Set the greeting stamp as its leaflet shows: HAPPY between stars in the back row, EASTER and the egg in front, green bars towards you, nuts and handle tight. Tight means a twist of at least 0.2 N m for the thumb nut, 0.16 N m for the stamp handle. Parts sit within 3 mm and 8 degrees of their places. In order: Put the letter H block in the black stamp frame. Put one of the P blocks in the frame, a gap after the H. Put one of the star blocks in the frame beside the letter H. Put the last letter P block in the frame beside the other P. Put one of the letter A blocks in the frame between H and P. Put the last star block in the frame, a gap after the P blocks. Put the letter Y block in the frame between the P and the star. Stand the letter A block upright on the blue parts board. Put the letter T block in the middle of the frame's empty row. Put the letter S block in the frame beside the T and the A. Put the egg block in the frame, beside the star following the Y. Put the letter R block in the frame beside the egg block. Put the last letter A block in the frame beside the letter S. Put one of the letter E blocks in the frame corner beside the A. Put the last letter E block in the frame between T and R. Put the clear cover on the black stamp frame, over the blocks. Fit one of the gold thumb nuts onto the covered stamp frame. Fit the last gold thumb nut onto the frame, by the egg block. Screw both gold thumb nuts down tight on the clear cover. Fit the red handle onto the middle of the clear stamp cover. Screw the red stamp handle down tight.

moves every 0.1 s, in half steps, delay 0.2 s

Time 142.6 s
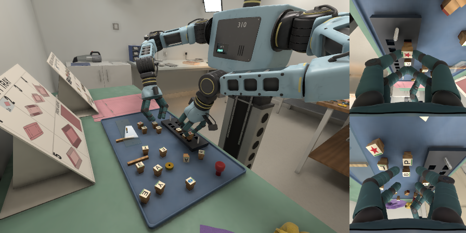C526 R485575402524591465583500556030t519477631i519523631m481523631r481478631e472504495 L518575381477591536416500446014t518514630i519484631m481494627r481505627e586504313

R504514500498502500500 L500502500
R504524500 L500508500
R504528502 L500512502
R502526502 L502516502
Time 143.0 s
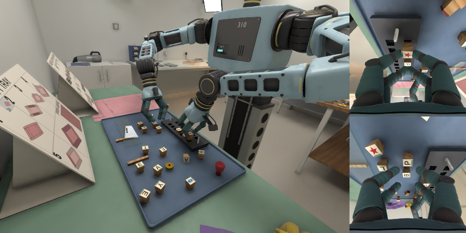C526 R485576402523591465583500555030t519477631i519523631m481523631r481478631e473505495 L518576380477591535416500446014t518514630i519484631m481494627r481505627e586504313

R502522502 L502518502
L502518502
R502508502 L502514502t500486495i501524489
Li501524489
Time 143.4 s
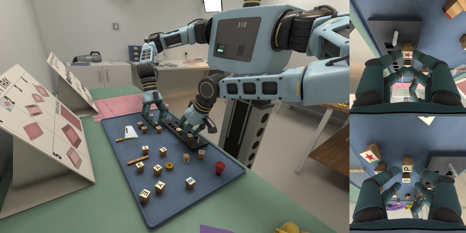C526 R485580402523590464584500555030t519477631i519523631m481523631r481478631e473507494 L518578380477591535416500446014t518514630i519484631m481494627r481505627e586505313

L502504500i501524489
Li501523489r500489494
Lt500487495i501522490m500510495
Li501522490m500509495r500490495
